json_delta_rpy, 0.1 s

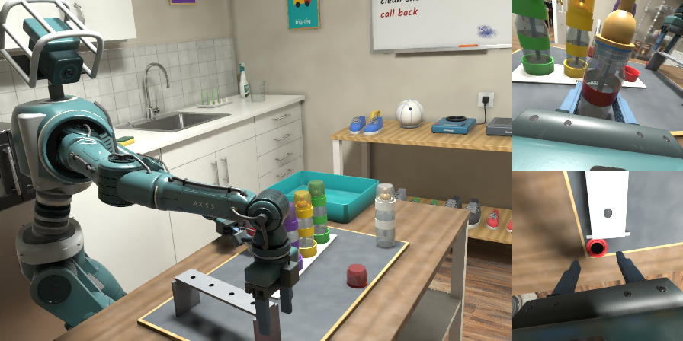R 305 -753 916, -1 -1 -100, 84 54 -1, 66. L 469 -307 860, 33 -93 -20, -94 -33 1, 51. Base. Camera -1 -1432 1421, 38 88 -29, 91 -41 -8

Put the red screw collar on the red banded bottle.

{"right": {"position": {"x": 0.1, "y": -0.1, "z": -11.6}, "rotation": {"roll": -0.1, "pitch": 0.1, "yaw": -1.4}}, "left": {"grip": 0.42}}
